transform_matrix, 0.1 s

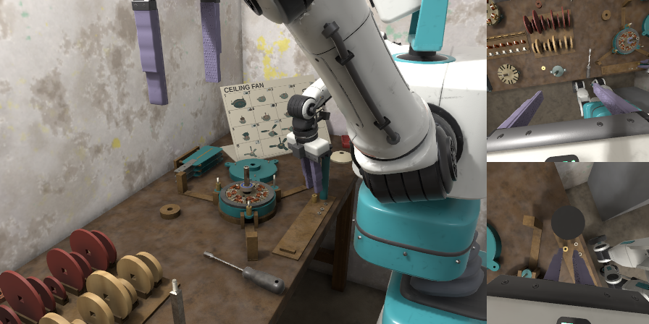R 331 -290 69, -11 -19 -98, -87 50 0, 25. L 362 251 492, 0 0 -100, 0 -100 0, 128. Base. Camera 18 726 626, 43 -80 -41, -89 -46 -3
right matrix: -0.487 -0.866 -0.110 0.331 -0.845 0.500 -0.193 -0.290 0.222 -0.001 -0.975 0.069; gripper: 0.025
left matrix: 1.000 0.000 0.000 0.362 0.000 -1.000 0.000 0.251 0.000 0.000 -1.000 0.492; gripper: 0.128
base: 0.000 0.000 0.000

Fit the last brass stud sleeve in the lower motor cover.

right matrix: -0.487 -0.866 -0.110 0.332 -0.845 0.499 -0.193 -0.293 0.222 -0.002 -0.975 0.063
